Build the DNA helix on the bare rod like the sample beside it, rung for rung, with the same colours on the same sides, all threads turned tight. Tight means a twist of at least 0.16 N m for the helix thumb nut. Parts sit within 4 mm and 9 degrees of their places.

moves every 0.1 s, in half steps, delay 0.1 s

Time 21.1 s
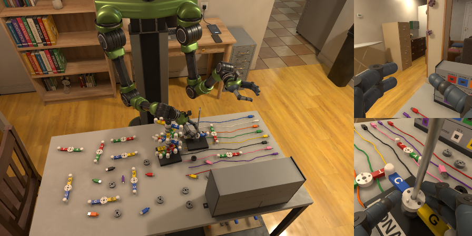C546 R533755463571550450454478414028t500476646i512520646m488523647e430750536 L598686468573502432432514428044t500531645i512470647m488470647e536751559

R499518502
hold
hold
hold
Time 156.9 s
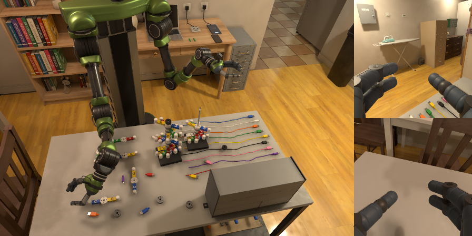C546 R388748366415550481467478592043t500469646i512530647m488530647e403728474 L587686518592502462462514409043t500531645i512470646m488470646e497751582

hold
R496498502500502500500
hold
hold
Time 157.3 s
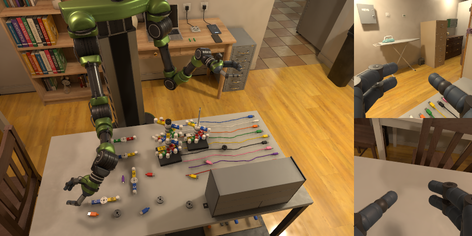C546 R387747367415550485471479593043t500469646i512530647m488530647e403727473 L587686518592502462462514409043t500531645i512470646m488470646e497751582

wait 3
R501498503
hold
hold
B500498504
B498492516
R499500502 B496483534
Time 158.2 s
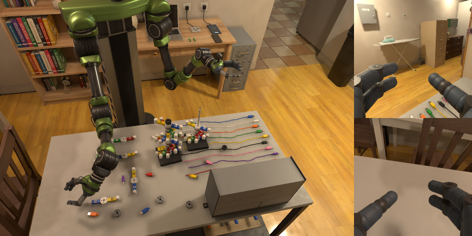C546 R390747366415550483469479593043t500469646i512530647m488530647e404727473 L587686521593502463463514408043t500531645i512470646m488470646e496751583

B495475551
B495469562
B494466568
B494466568
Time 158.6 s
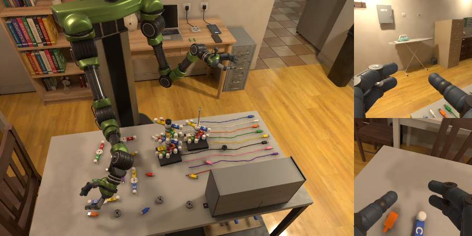C546 R415748359419550469454479586043t500469646i512530647m488530647e411727467 L584686545598502479479514403043t500531645i512470646m488470646e484751591

B494469563
B495474553
B497482538
B499491520
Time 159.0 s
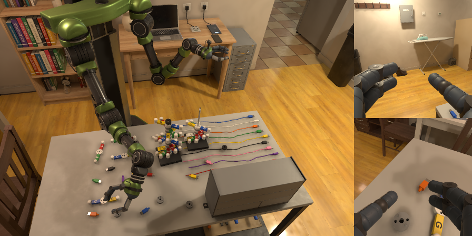C546 R439748357425550457441479578043t500469646i512530647m488530647e419727463 L577685566600502494494514401043t500531645i512470646m488470646e472751597

hold
hold
hold
hold
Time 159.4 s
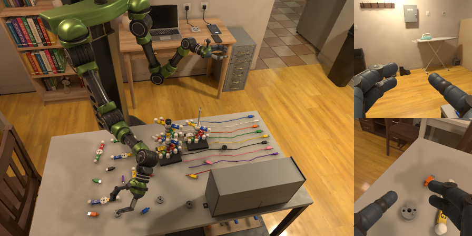C546 R441748357425550456441479577043t500469646i512530647m488530647e419727463 L577686568600502495495514401043t500531645i512470646m488470646e471751597

hold
hold
hold
hold
R494526499
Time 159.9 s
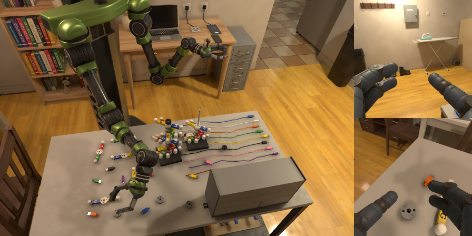C546 R441748357425550456441479578043t500469646i512530647m488530647e419727463 L577686568600502495495514401043t500531645i512470646m488470646e471751597

R489552495
R485570493
R489568495
R492558498
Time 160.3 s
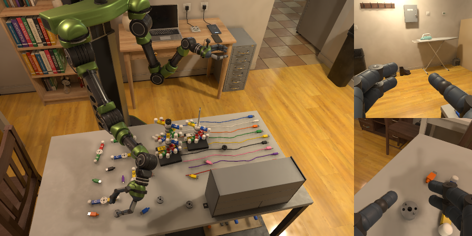C546 R439756356425550457441479578043t500469646i512530647m488530647e418728463 L577686568600502495495514401043t500531645i512470646m488470646e471751597

R496550502
R499538502
R499528502t500504500i500496500m500496500
Rt500505500i500495500m500495500
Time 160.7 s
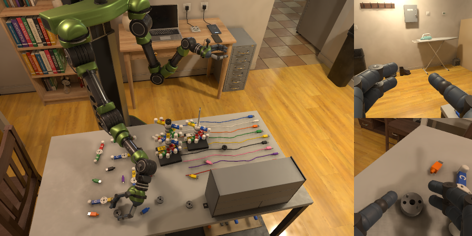C546 R439765356425550457441479578043t500469646i512530647m488530647e418728463 L577686568600502495495514401043t500531645i512470646m488470646e471751597

Rt500505500i500495500m500495500
Rt500505500i500495500m500495500
Rt500503499i500498499m500498499
Rt500513496i500490497m500490497
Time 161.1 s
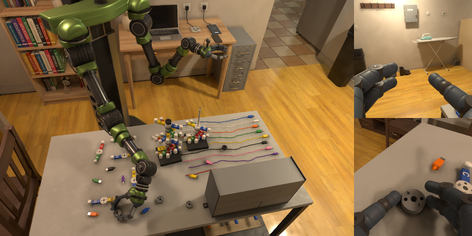C546 R439766356425550456441479578032t500475646i512524647m488524647e418728463 L577686568600502495495514401043t500531645i512470646m488470646e471751597

Rt500522491i500483494m500483494
R499500502m500482494
R499496502t500512496i500494499m500484496
R499486502t500502500i500505503m500489498
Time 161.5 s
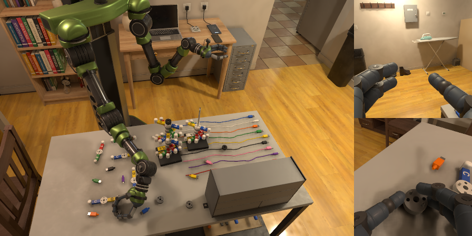C546 R439766356425550456441479578018t500482643i512509641m488526647e418728463 L577686568600502495495514401043t500531645i512470646m488470646e471751597

R499470502500498500500t500500501i500508504m500490498
R500448504500490500500t500500501i500507503m500491498
R501430510500478500500t500501500i500505501m500493498
R507410528500460500500t500501500i500504501
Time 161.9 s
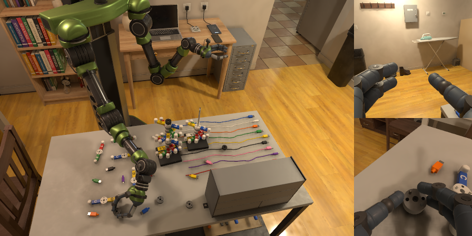C546 R439761356427550454438478576024t500479645i512516645m488524647e416731465 L577686568600502495495514401043t500531645i512470646m488470646e471751597

R515390544500444500500t500501500m500495499
R528376562499434502500m500494499
R537368570497432501500t500503499
R546370575499434502500t500504499i500499500m500493499
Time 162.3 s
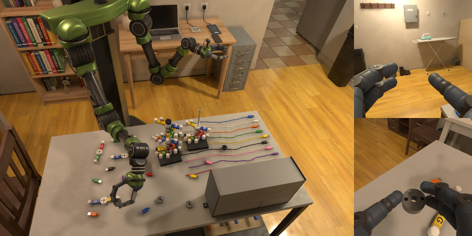C546 R443742363446550433417479551027t500477645i512519646m488523647e409740476 L577686568600502495495514401043t500531645i512470646m488470646e471751597

R550372575500438500500t500505498m500493498
R556376577500440500500t500506498i500498499m500492497
R561380577500442500500m500492498
R566386580500444500500t500505499
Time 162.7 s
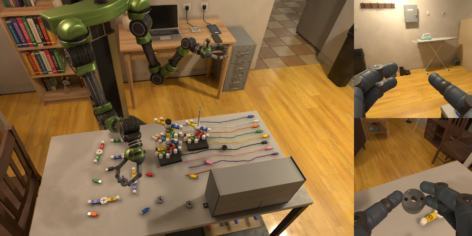C546 R453720376475550417404479517025t500478645i512518645m488523647e408742478 L577686568600502495495514401043t500531645i512470646m488470646e471751597

R572390582500444500500t500506499i500498500m500491498
R576396586500446500500t500507498m500490497
R579402589500446500500
R583412593502446501500t500505499i500501500m500492498
